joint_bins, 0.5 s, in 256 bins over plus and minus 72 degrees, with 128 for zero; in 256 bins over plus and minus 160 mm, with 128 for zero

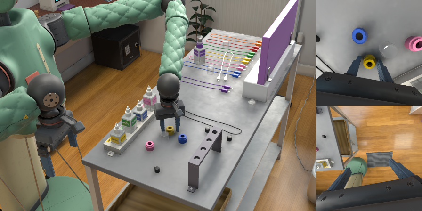R joints 110 82 -85 128 107 -107 49, 524 -444 287, 0 0 -100, 0 -100 0, 110. L joints 99 36 -109 117 90 -75 19, 660 65 16, 0 0 -100, -87 -49 0, 46. Torso joints 569. Base. Camera 1051 -1091 998, -29 76 -58, 95 32 -4

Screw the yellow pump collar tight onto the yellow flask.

128 128 128 128 128 128 128 255 129 128 129 128 129 127 128 58 128 128 128 128
